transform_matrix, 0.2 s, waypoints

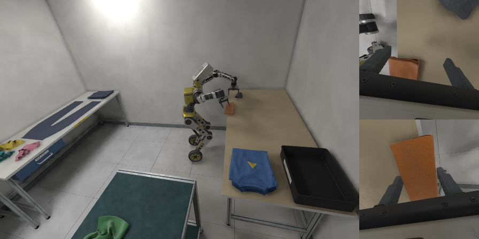R 377 -139 879, 37 -8 -93, -90 20 -38, 70. L 514 105 908, 1 -1 -100, 95 -30 1, 108. Base. Camera 34 -1970 1913, -11 84 -54, 99 5 -13
right matrix: -0.213 -0.904 0.370 0.377 -0.977 0.197 -0.081 -0.139 0.001 -0.379 -0.925 0.879; gripper: 0.070
left matrix: 0.304 0.953 0.008 0.514 0.953 -0.304 -0.007 0.105 -0.004 0.010 -1.000 0.908; gripper: 0.108
base: 0.000 0.000 0.000

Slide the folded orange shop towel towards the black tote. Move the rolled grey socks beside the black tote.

right matrix: -0.213 -0.856 0.470 0.372 -0.977 0.186 -0.105 -0.125 0.003 -0.482 -0.876 0.882
left matrix: 0.337 0.941 0.018 0.534 0.942 -0.337 -0.004 0.129 0.002 0.018 -1.000 0.915
